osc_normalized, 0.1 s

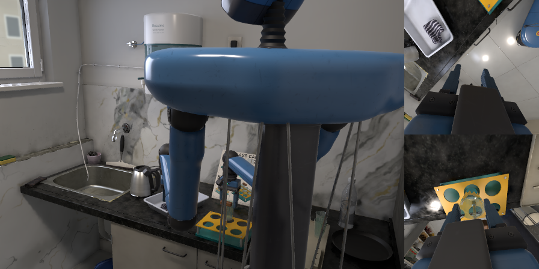R 549 -29 147, 0 0 -100, -57 -82 0, 56. L 504 269 225, 29 4 -95, -96 4 -29, 50. Base. Camera -789 300 810, 96 -14 -23, -14 -99 2

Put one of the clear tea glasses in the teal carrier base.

[0.003, -0.012, -0.031, 0.000, 0.000, 0.000, -0.07, 0.000, 0.000, 0.000, 0.000, 0.000, 0.000, -0.07, 0.000, 0.000, 0.000]
